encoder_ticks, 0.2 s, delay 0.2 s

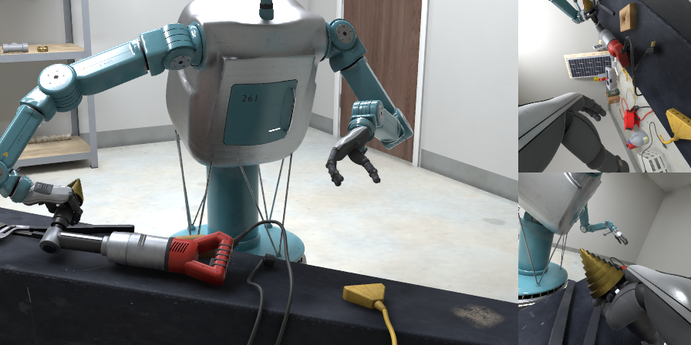R joints -16 70 3 50 -33 97 63, 245 -539 508, -20 48 -86, 56 77 30, 0, tips 15 52 113, 25 47 123, 4 43 119. L joints 49 28 -42 120 -150 48 125, 614 33 632, 81 -10 -58, 6 99 -8, 85, tips 15 3 124, 21 -96 125, 4 -97 125. Torso joints 14. Camera 1961 -900 1101, -86 43 -27, 45 89 0
1864,2850,2083,2619,1675,3147,2761,0,15,52,113,25,47,123,4,43,119,2607,2363,1567,3417,346,2599,3474,85,15,3,124,21,-96,125,4,-97,125,14

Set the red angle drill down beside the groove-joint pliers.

1756,2877,2147,2687,1682,3085,2739,0,20,84,92,21,26,107,6,32,112,2606,2365,1567,3417,347,2597,3473,85,15,3,124,22,-97,125,5,-97,125,15
